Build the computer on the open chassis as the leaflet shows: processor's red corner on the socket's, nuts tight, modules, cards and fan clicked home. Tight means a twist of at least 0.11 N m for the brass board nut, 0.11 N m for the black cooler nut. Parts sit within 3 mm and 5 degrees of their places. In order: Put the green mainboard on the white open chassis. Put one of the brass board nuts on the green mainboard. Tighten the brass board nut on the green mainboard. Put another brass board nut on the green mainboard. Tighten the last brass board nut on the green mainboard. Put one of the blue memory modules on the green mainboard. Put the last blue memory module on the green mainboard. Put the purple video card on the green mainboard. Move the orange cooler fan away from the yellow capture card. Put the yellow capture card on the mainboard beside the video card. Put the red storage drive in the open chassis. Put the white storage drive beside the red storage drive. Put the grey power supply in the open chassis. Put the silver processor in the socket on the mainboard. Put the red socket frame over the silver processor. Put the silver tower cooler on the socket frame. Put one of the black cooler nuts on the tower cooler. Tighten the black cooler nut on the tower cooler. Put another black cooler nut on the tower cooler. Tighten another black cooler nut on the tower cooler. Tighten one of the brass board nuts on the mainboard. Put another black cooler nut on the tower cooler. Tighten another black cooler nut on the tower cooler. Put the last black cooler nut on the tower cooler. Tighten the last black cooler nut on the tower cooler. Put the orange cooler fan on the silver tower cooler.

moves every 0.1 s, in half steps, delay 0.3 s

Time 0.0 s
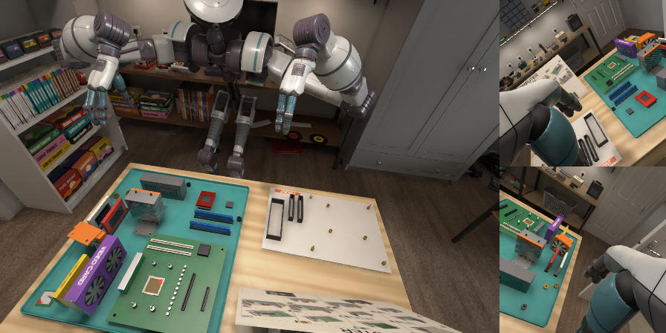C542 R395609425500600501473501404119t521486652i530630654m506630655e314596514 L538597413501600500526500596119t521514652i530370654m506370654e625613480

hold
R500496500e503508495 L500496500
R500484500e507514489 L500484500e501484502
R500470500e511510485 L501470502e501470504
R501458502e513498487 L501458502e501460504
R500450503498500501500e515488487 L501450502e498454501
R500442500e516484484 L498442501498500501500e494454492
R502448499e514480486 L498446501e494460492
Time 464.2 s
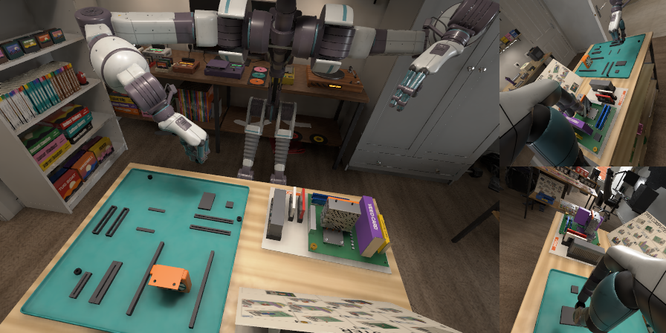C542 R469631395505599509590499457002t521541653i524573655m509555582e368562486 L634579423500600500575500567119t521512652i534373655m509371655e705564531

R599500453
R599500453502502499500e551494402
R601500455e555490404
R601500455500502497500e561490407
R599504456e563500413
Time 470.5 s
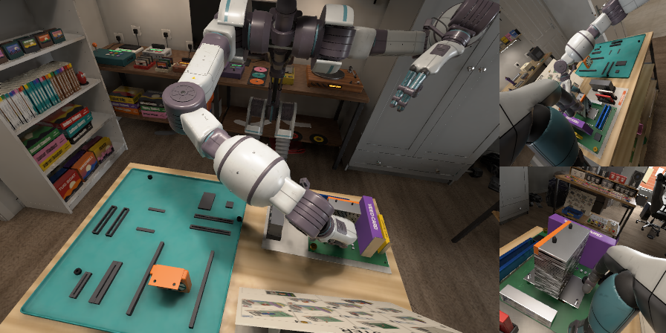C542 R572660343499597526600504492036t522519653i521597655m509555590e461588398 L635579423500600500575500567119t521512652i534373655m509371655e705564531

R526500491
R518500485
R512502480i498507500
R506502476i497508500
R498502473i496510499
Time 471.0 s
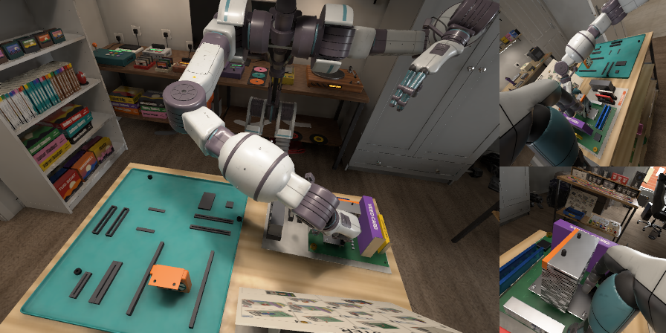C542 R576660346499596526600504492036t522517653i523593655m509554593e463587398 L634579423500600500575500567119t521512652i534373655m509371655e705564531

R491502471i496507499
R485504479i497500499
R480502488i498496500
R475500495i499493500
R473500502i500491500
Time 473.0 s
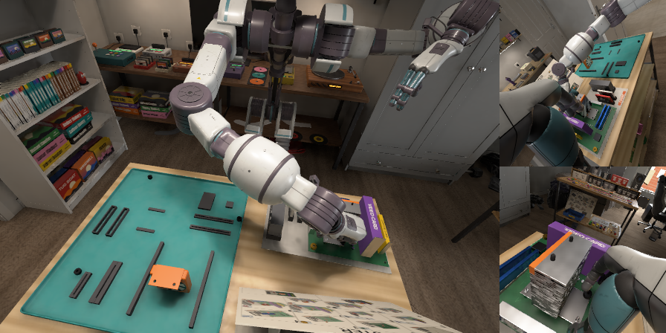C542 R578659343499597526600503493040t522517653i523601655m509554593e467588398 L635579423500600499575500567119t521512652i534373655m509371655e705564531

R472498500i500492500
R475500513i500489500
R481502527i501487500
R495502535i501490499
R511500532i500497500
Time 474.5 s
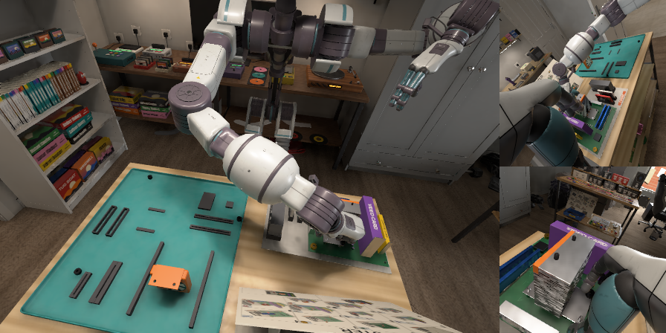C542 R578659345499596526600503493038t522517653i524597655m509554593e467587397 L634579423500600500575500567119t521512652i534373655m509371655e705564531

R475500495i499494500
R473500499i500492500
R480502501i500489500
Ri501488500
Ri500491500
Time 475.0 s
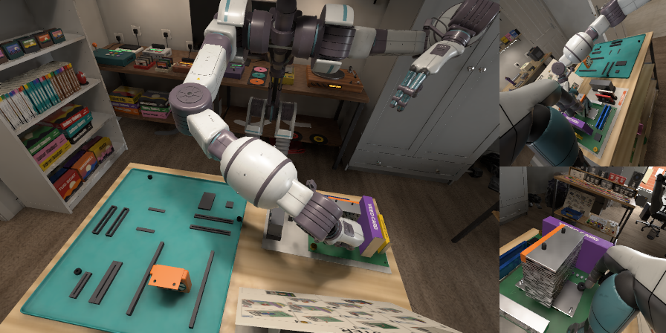C542 R575660340499597526600503492044t522517653i520609654m509554593e466588398 L635579423500600500575500567119t521512652i534373655m509371655e705564531

Ri500497500
R498500501i500502500
R493500511
R490500522501500502500
R497500528e480492501
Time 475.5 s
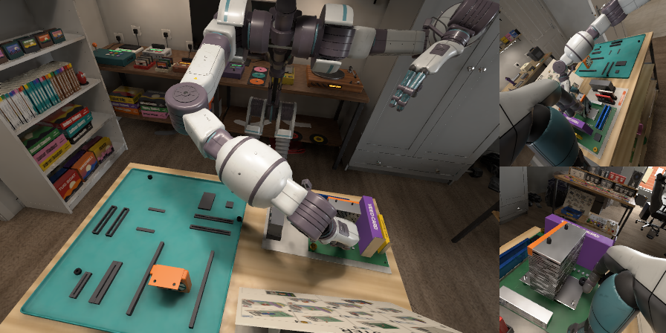C542 R573660340499597526600503491037t522517653i521595654m509554593e464588398 L634579423500600500575500567119t521512652i534373655m509371655e705564531

R510500528
R521500516i500501500
R528500503
R525502492
R518500485
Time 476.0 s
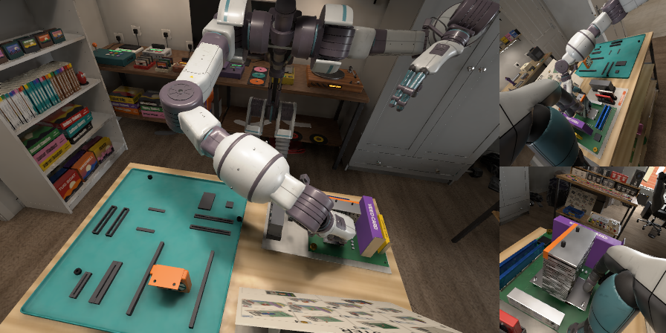C542 R573660346498596526600504492039t522517653i521598654m509554593e461587398 L634579423500600500575500567119t521512652i534373655m509371655e705564531

R512500480i498507501
R508502475i497509501
R501502473i496510500
R493506472i496508500
R485508479i497502499
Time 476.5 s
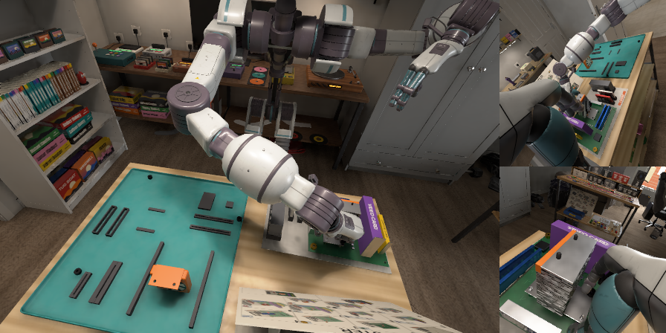C542 R578660346498596527600504493036t522517653i524593654m509554593e466588398 L634579423500600500575500567119t521512652i534373655m509371655e705564531

R480504485i498498500
R475500495i500495500e483492501
R474500503i500493500e477492504
R475500513i501490500e470494504
R481502527i501488500
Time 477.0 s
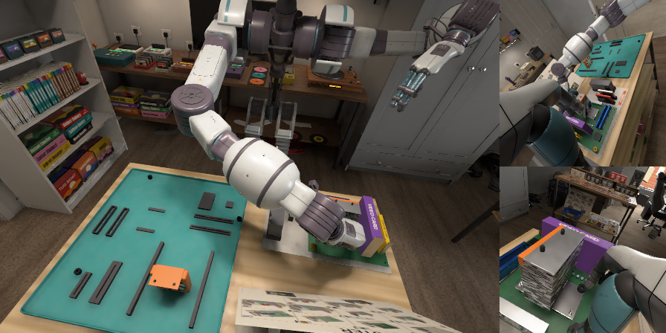C542 R576660340498596527600504492043t522517653i520607654m509554593e468588397 L635579422500600500575500567119t521512652i534373655m509371655e705564531

R495502535i501490500
R513500534i501496500
R523498518i500501500
R527502501i500503500
R525502489
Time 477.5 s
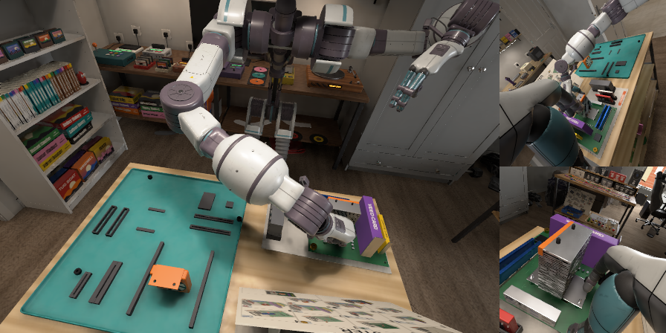C542 R572660345498596526600504491038t522517653i521596654m509554593e460587398 L634579423500600500575500567119t521512652i534373655m509371655e705564531

R518502485
R510500481i499507500
R506500476i498510500
R501502473i496512500
R491508474i496510500e506494498
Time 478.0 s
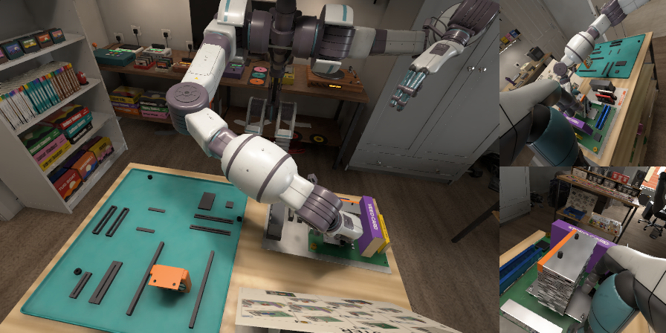C542 R577660346498596527600504492036t522517653i523592654m509554593e465588398 L634579423500600500575500567119t521512652i534373655m509371655e705564531

R486510483i496505500
R481508487
R476504494i498497501
R472502500i499494501
R473502512i500491501
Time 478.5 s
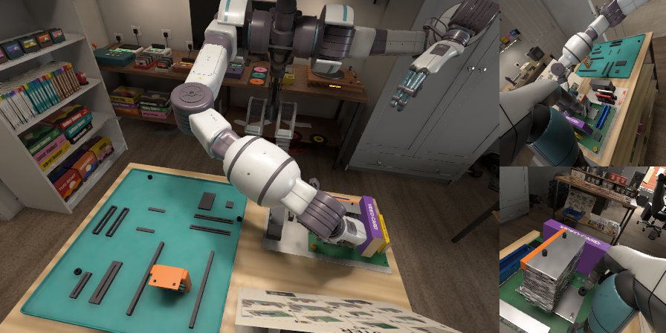C542 R577659341499596527600503492043t522517653i520606654m509554593e468588397 L635579423500600500575500567119t521512652i534373655m509371655e705564531

R479504525i501487500
R493504535i501486500
R512504542i502483500e493496501
R525500526i501495500
R529496504i500502500
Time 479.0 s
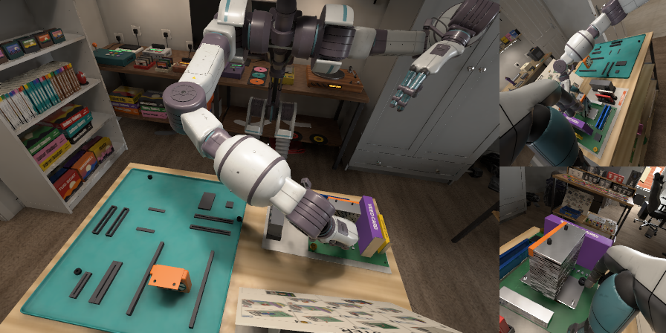C542 R571660342499597526599504489042t522517653i520604655m509554593e460588399 L634579422500600500575500567119t521512652i534373655m509371655e705564531

R524504491
R517502483i500504500
R509502480i499506500
R504502476i498508500
R496504477i497507500
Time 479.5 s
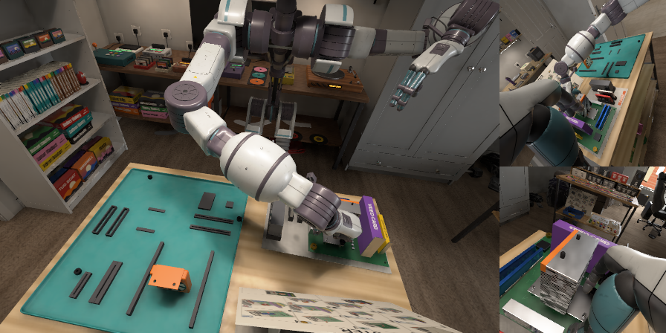C542 R577660346498596527600504492037t522517653i522594655m509554593e464587398 L635579423500600500575500567119t521512652i534373655m509371655e705564531

R490508479i497503500
R486508483i497501500
R481506487i498498500
R475506492i499495500
R472504500i500493500e478492502
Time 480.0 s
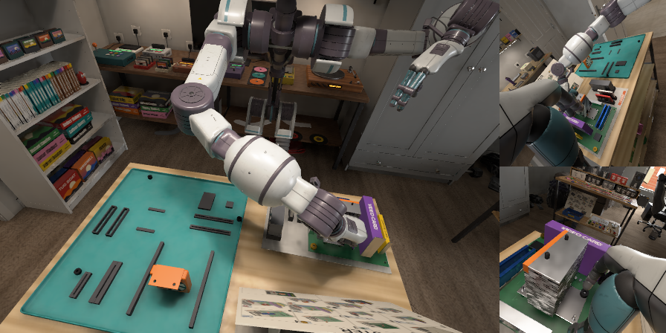C542 R578659342499596527600503492041t522517653i522603655m509554593e468588397 L635579423500600500575500567119t521512652i534373655m509371655e705564531

R472504513i500491500
R479504525i501490499
R494504536i501488499
R510500536
R510498518i500501501
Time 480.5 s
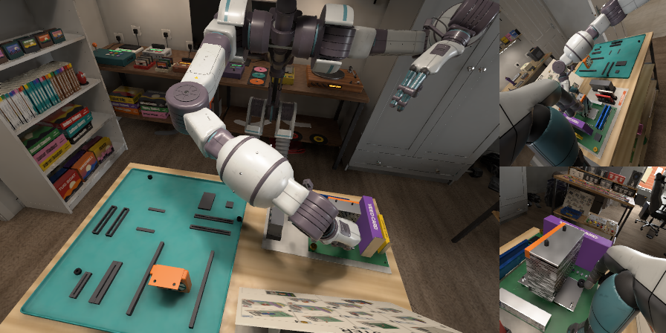C542 R573659340499597526599503491043t522517653i520607655m509554593e464587398 L635579423500600500575500567119t521512652i534373655m509371655e705564531

Ri500503501
Ri500503501
hold
Ri500501500
hold
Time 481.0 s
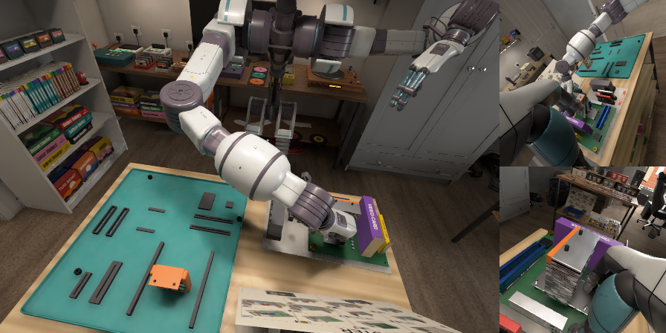C542 R573660347498596526600504492038t522517653i521597655m509554593e460587399 L635579423500600500575500567119t521512652i534373655m509371655e705564531

R507500499
R520500499
R525500495
R521500488
R516502482i499505500e523494494
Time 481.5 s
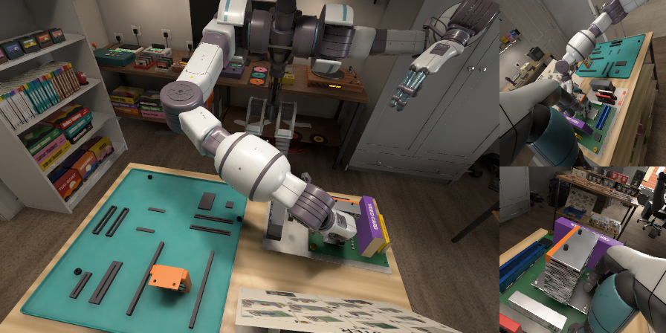C542 R573660346498596527600504492039t522517653i521598655m509554593e461588399 L634579423500600500575500567119t521512652i534373655m509371655e705564531

R510502478i498508500
R502504475i496511500
R497508474i496511500
R489510481i496506500
R484508487
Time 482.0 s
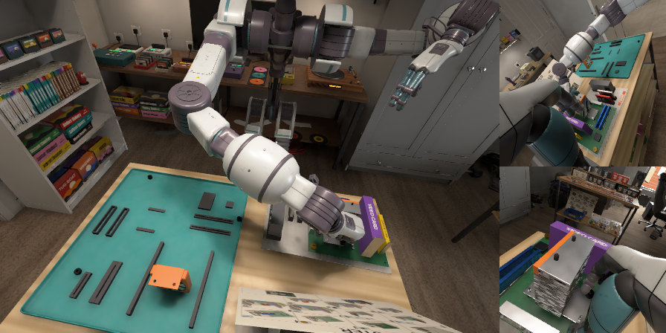C542 R578659345498596527600504493036t522517653i524593654m509554593e467587397 L634579424500600499575500567119t521512652i534373655m509371655e705564531

R478504492
R475500498i499496500
R475500508i500493500
R477502519i500490500
R489502530i501489500
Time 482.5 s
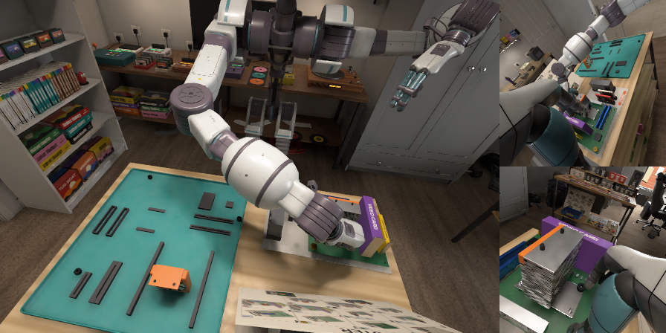C542 R576660340499596527600504492043t522517653i520608654m509554593e467588397 L635579423500600500575500567119t521512652i534373655m509371655e705564531

R505502537i501491500e484496503
R517500527i501498500e502492499
R526498509i500501500
R526502497i500502500
R521504488
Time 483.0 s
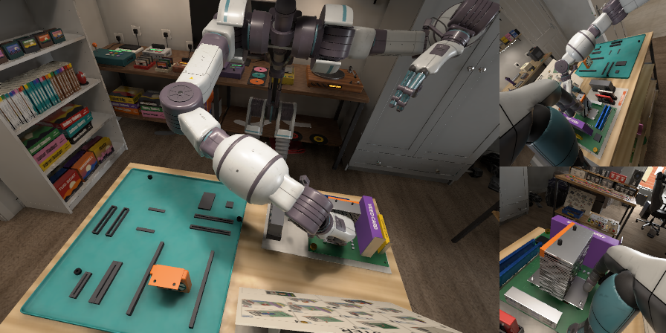C542 R572660345498596526600504491039t522517653i521598654m509554593e460588398 L634579423500600500575500567119t521512652i534373655m509371655e705564531

R514502483i499505500
R509502477i498510501
R504502473i496513501
R498504473i496515501
R489508475i495510499
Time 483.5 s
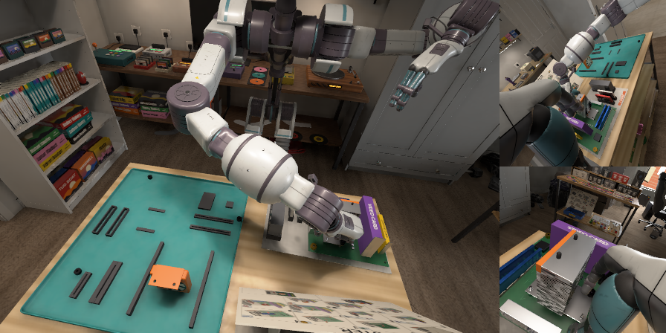C542 R577660346498596527600504493034t522517653i524590654m509554593e466588398 L634579423500600500575500567119t521512652i534373655m509371655e705564531

R484510484i497506499
R480504491i498500499
R475498498i499496500
R475498508i500494500
R480502519i500492501e469492503
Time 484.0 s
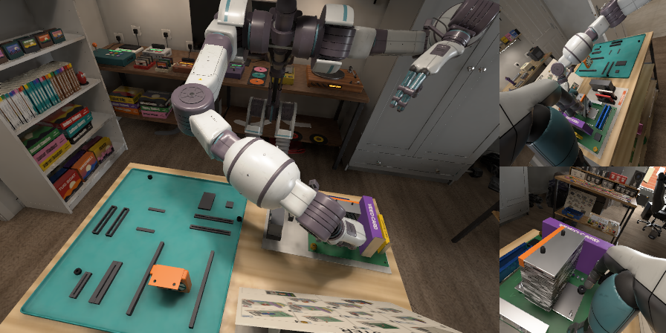C542 R577660341498596527600504492043t522517653i520608654m509554593e468588397 L635579422500600500575500567119t521512652i534373655m509371655e705564531

R490504529i500491500
R504504539i501486501
R518504540i502482500
R529504538i503480500
R534504531i503479500
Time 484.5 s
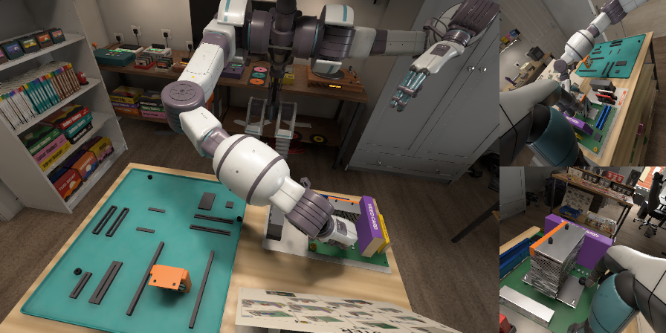C542 R572659341499597525599504489046t522517653i519612654m509554593e461587398 L635579422500600500575500567119t521512652i534373655m509371655e705564531

R532504523i503480500
R524506516i503483499
R513508510
R498510494
R491510486i501492500
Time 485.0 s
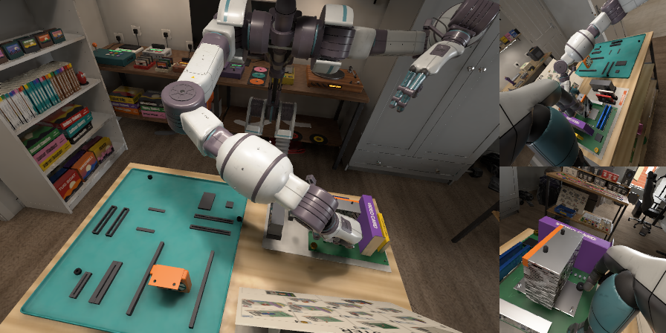C542 R576659342500597525599503486040t522517653i521600655m509554593e463587398 L634579422500600500575500567119t521512652i534373655m509371655e705564531

R487510485i501493500
R480510485i500494500
R477510491i500494499e494492499
R471506496i500493499
R474502506i500498500
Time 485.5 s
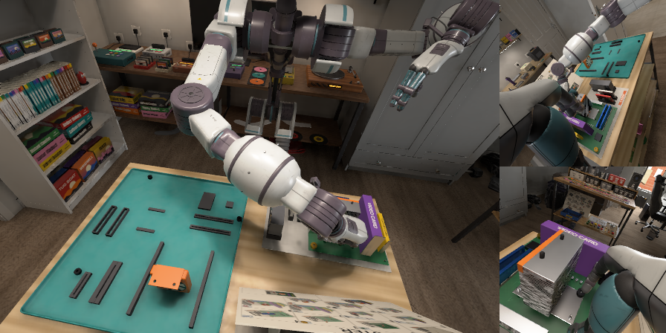C542 R578659342500596526600503491037t522517653i523596655m509554593e468588397 L635579423500600500575500567119t521512652i534373655m509371655e705564531

R479498518i499506501
R491498526i499508501
R506500529
R519502523
R525502508
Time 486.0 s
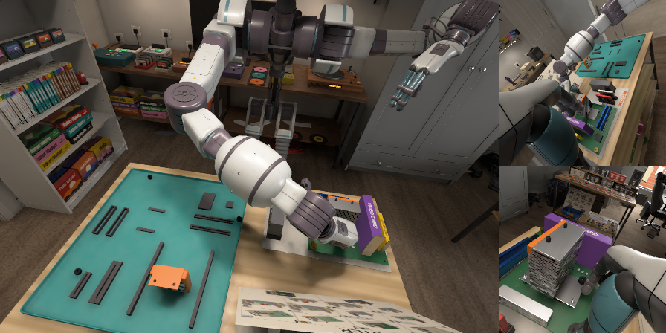C542 R572660342498596527600504491036t522517653i522592655m509554593e462588398 L634579423500600500575500567119t521512652i534373655m509371655e705564531

R526500497i500503500
R525500489i500507500
R521498485i499512500
R517498480i498517500e525494495
R512498480i497522501
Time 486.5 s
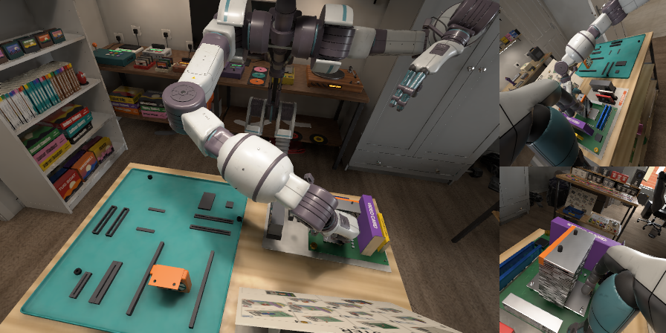C542 R575660346498596527600505491034t522517653i522590654m509554593e463588398 L634579423500600500575500567119t521512652i534373655m509371655e705564531

R506504482i496524501
R498510486i496525500
R493510485i495527500
R487512490i496524499
R479506497i500500501
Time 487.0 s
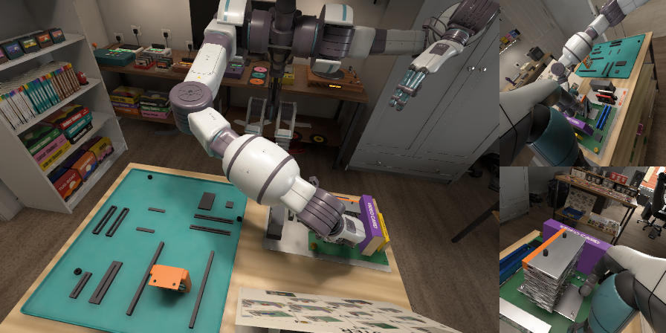C542 R577659342498596527600504492033t522517653i524587653m509554593e468587397 L634579423500600500575500567119t521512652i534373655m509371655e705564531

R479496500i502488501
Ri502486501
Ri501490500
hold
hold
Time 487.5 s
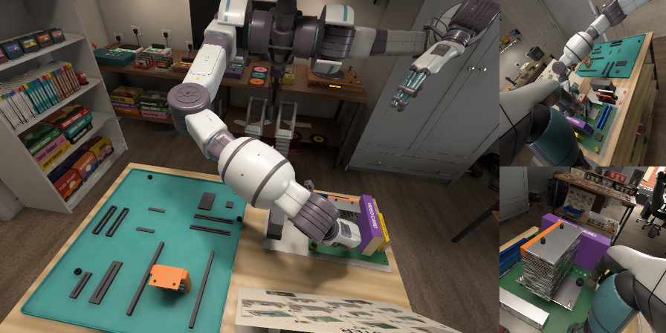C542 R573660340498596527600504492044t522517653i520609654m509554593e465588398 L635579423500600500575500567119t521512652i534373655m509371655e705564531

hold
R492500515
R489502530500498500500
R497502534e474496503
R512500529e490494501
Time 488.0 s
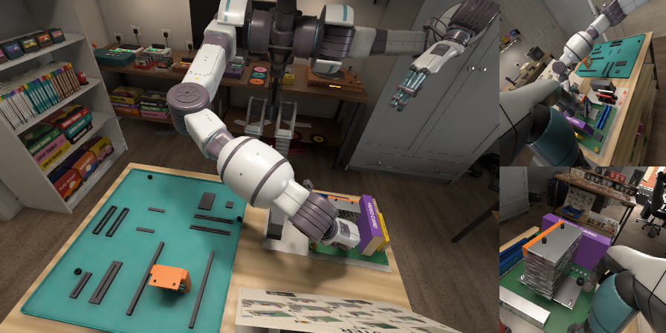C542 R573660340498596527600504492039t522517653i521599654m509554593e465588398 L635579423500600500575500567119t521512652i534373655m509371655e705564531

R523500515e507496499
R528500503
R525502492
R520500483i499506501
R513500478i498509501
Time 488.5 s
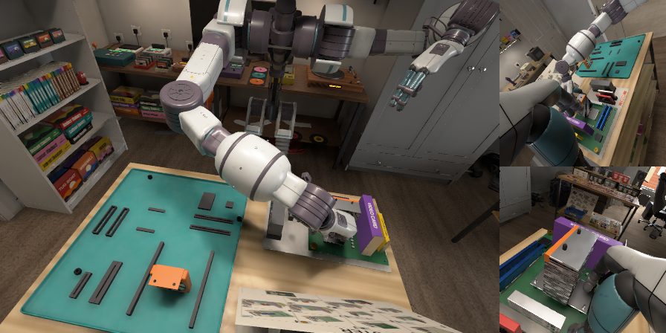C542 R574660347498596526600504492038t522517653i521597654m509554593e461587398 L634579423500600500575500567119t521512652i534373655m509371655e705564531

R508500475i497513501
R503500472i496517500
R499500467i495520500
R493500467i492522500
R489498468i490524499
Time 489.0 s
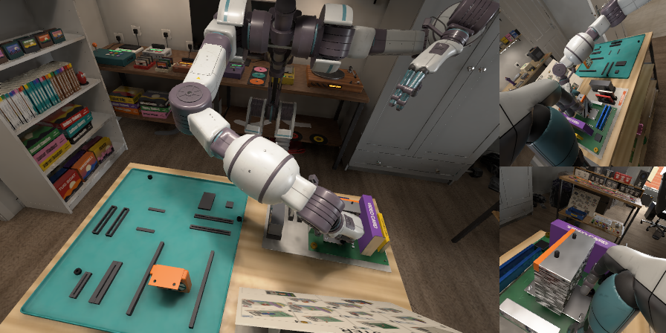C542 R578660346497596527600505494033t522517653i525588654m509554593e467588398 L634579424500600499575500567119t521512652i534373655m509371655e705564531

R483500467i488524498
R478500471i487522497
R477500482i486519497e466490503
R482500494i485514497e461488504
R495502504i486509497e468492506
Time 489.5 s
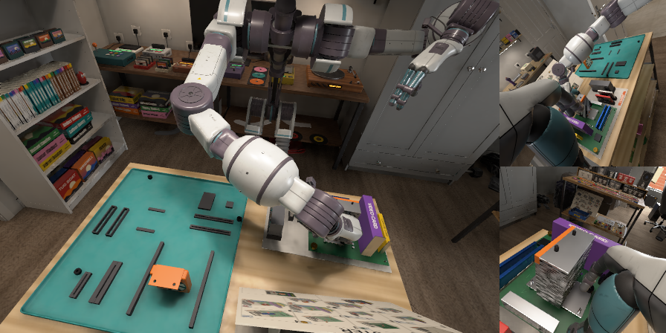C542 R575660345496596528600505497038t522517653i528597655m509554593e467589398 L634579424500600499575500567119t521512652i534373655m509371655e705564531

R508502509i488505498e481494503
R521504503i491502498e500494500
R529504497i492501499
R527502488i493500499
R521502482i493499499
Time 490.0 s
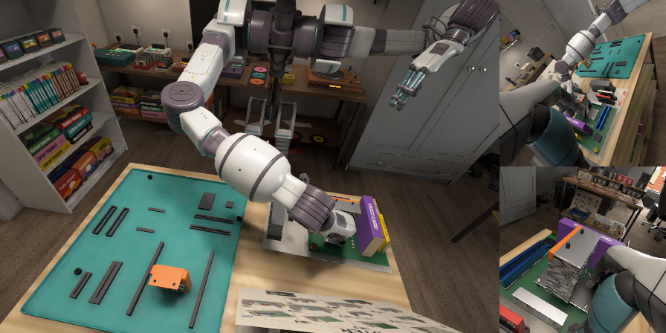C542 R573660347498596527600504495044t522517653i519609654m509554593e461587398 L634579423500600500575500567119t521512652i534373655m509371655e705564531

R512500480i494495499
R503500482i495493499
R497500484i495492499
R493500485i496491499
R487500487i496490499
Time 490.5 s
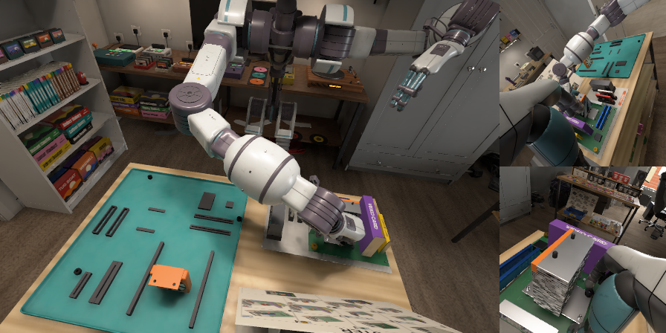C542 R578660345498596527600504493044t522517653i519609654m509554593e467588397 L635579423500600500575500567119t521512652i534373655m509371655e705564531

R483502489i497489499
R475504495i497488499
R470504502i497488499
R472506513i497487500e470494504
R482506528i498486500
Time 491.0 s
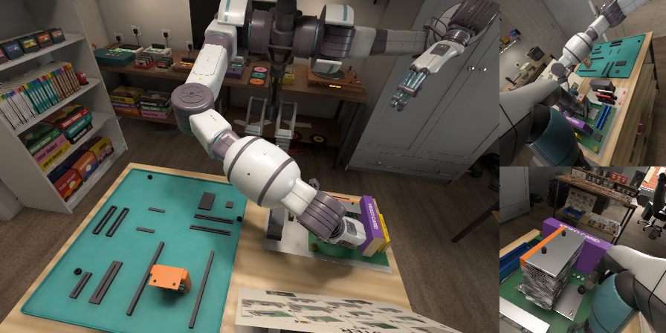C542 R577659341498596527600504492042t522517653i520605654m509554593e468588397 L635579423500600500575500567119t521512652i534373655m509371655e705564531

R496498529i499500500
R512498529i500505500
R523500518i500506500
R527500501
R524500491
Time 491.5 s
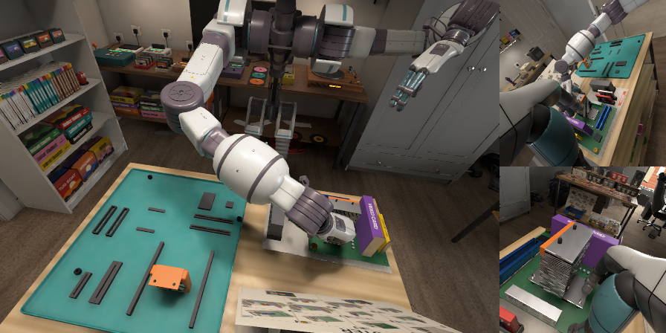C542 R572660345498596526600504492036t522517653i521593655m509554593e461587399 L634579423500600500575500567119t521512652i534373655m509371655e705564531

R520500486
R513500481i499506500
R506502476i497510500
R501506476i496512501
R494506474i496513501e505494496
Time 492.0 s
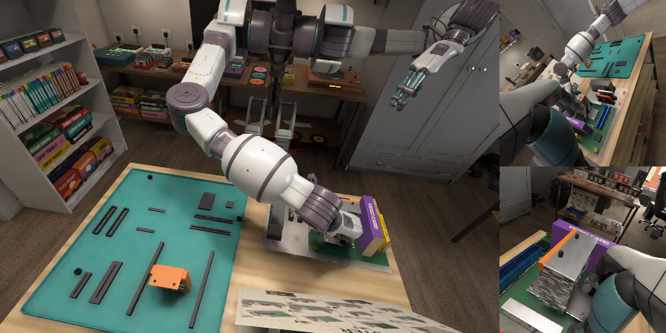C542 R577660346498596527600504493035t522517653i524592654m509554593e465588398 L634579423500600500575500567119t521512652i534373655m509371655e705564531

R487506472i493515500e499492498
R481508471i492515499e493494501
R477508475i491512499
R475510495i495503499
R473506512i497498500
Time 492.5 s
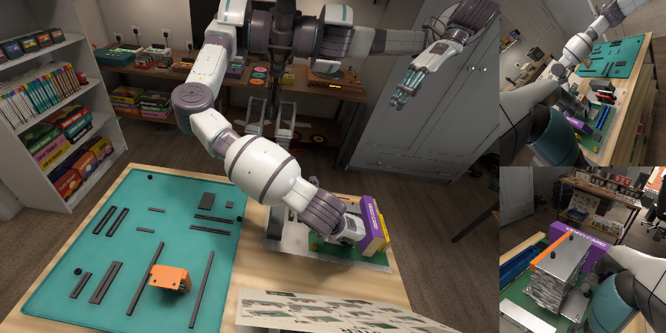C542 R578659344498596528600503495038t522517653i526597655m509554593e468588397 L634579424500600499575500567119t521512652i534373655m509371655e705564531

R479504525i498494500
R494504534i499489500
R505508537i500482501
R503508526i501478501
R496508511i501476501
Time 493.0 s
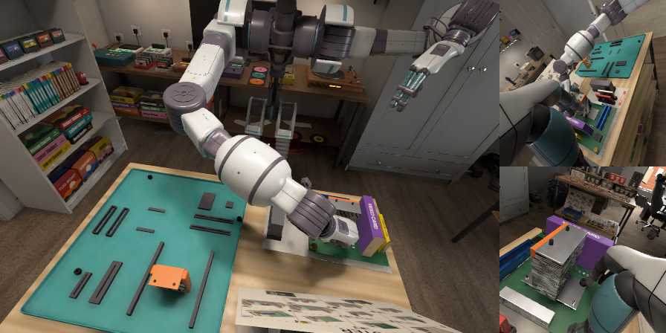C542 R572659342499597526600503491048t522517653i519616653m509554593e462588398 L635579423500600500575500567119t521512652i534373655m509371655e705564531

Ri501477500
Ri500494500
Ri500504500
Ri500507500
Ri500506500
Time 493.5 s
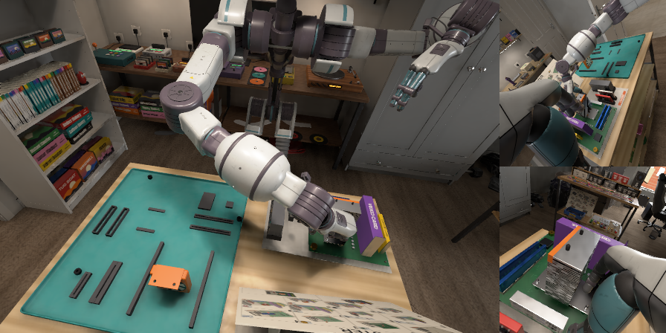C542 R573660347498596526600504492036t522517653i521593654m509554593e460588399 L635579423500600500575500567119t521512652i534373655m509371655e705564531

R503498500
hold
R500500500
hold
hold
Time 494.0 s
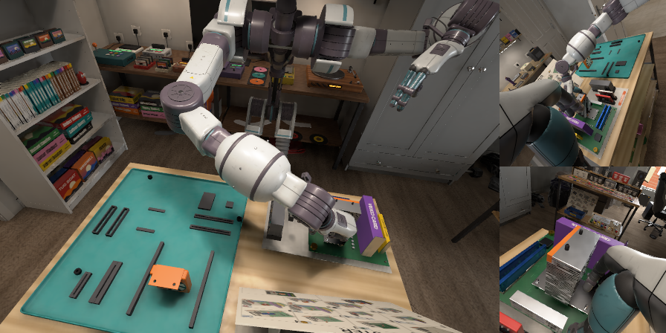C542 R573660347498596527600504493039t522517653i522599654m509554593e460588399 L635579423500600500575500567119t521512652i534373655m509371655e705564531

R513500500e510496497
R526502497e522496495
R526502491e527498495
R520502486
R510500481
R505502478499502498500i497508500
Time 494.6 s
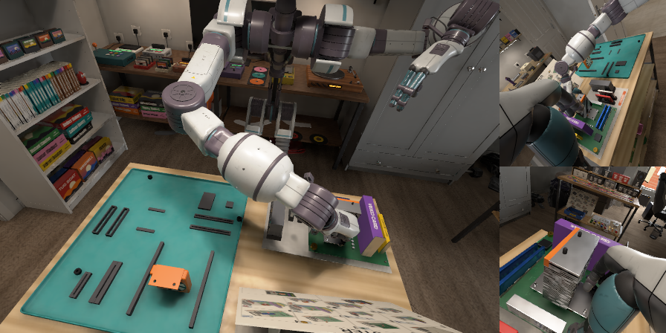C542 R576660347498596527600504493039t522517653i522598654m509554593e463587398 L634579423500600500575500567119t521512652i534373655m509371655e705564531

R499504474i496510500
R494508477i496509500
R486510483i497505500
R483508489
R478504495i499498500
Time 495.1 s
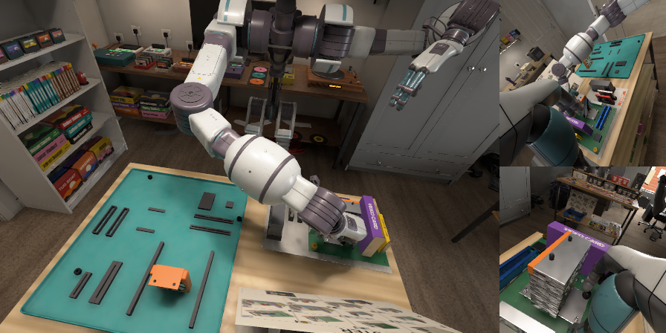C542 R579659344499596527600503493039t522517653i522599654m509554593e468588397 L634579423500600500575500567119t521512652i534373655m509371655e705564531

R473502502i500495501
R472504513i500492501
R479504525i500490501e469492503
R491506533i501485500
R506508539i502479500
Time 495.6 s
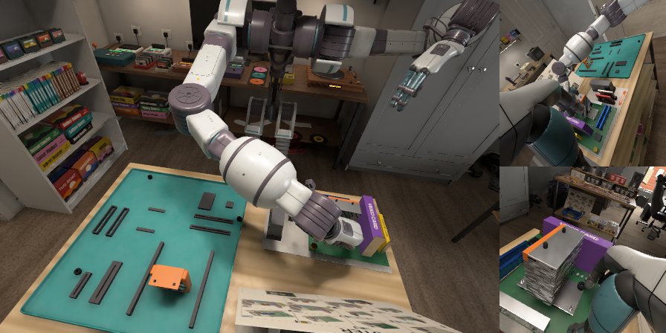C542 R575659341499596526600503492044t522517653i520608654m509554593e465588398 L635579423500600500575500567119t521512652i534373655m509371655e705564531

R516508528i503476500
R519508510i503475499
R518508493i503480499
R517502486i500501500
R511500483i499509501
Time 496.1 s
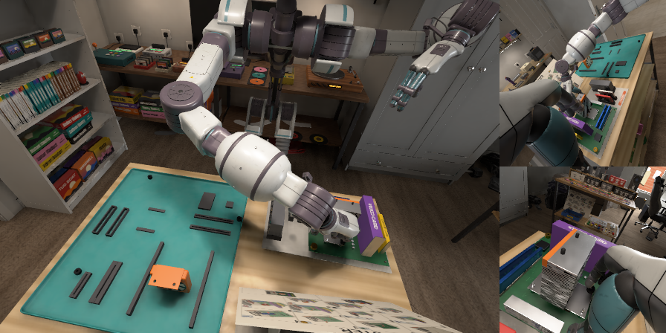C542 R575659347500597526600502491042t522517653i520605655m509554593e461588398 L635579423500600500575500567119t521512652i534373655m509371655e705564531

R505502481i497516501
R499504477i496519501
R495506475i495522501
R492508475i494524501
R492510484i495525501
